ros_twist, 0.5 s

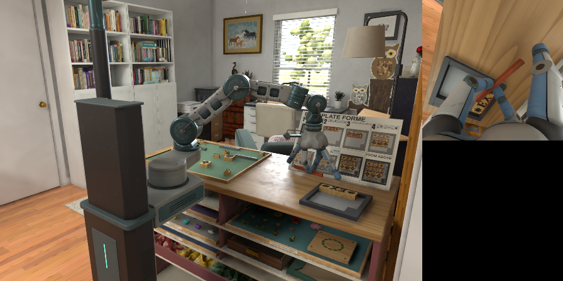R 441 -402 94, 5 -1 -100, 94 -33 5, 4, tips 0 -11 158, 108 0 151, 0 12 158, -114 0 146. Base. Camera -655 -725 500, 78 57 -26, 59 -81 -1

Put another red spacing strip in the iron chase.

twist: {linear: {x: -0.055, y: -0.199, z: -0.068}, angular: {x: -0.01, y: 0.01, z: 0.42}}
gripper: {position: 0.000}
thumb: {thumb_x: 0.000, thumb_y: 0.000, thumb_z: 0.000}
index: {index_x: 0.000, index_y: 0.000, index_z: 0.000}
middle: {middle_x: 0.000, middle_y: 0.000, middle_z: 0.000}
ring: {ring_x: 0.000, ring_y: 0.000, ring_z: 0.000}
cmd_vel: {linear: {x: 0.000, y: 0.000}, angular: {z: 0.000}}
